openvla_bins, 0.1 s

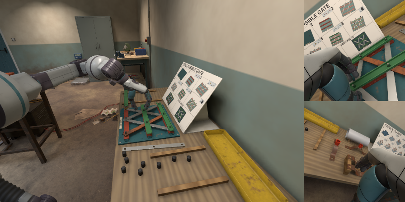R -183 207 163, 2 90 43, 99 5 -16, 119, tips 21 -14 152, 30 130 154, 6 130 155. L -63 31 771, 8 89 45, -98 15 -12, 36, tips 21 -30 153, 34 -86 154, 9 -87 155. Camera 424, -2 -90 -43

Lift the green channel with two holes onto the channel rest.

128 128 128 128 128 128 255 128 128 128 128 128 128 128 128 128 133 133 121 128 128 128 77 128 128 128 128 128 128 128 128 128
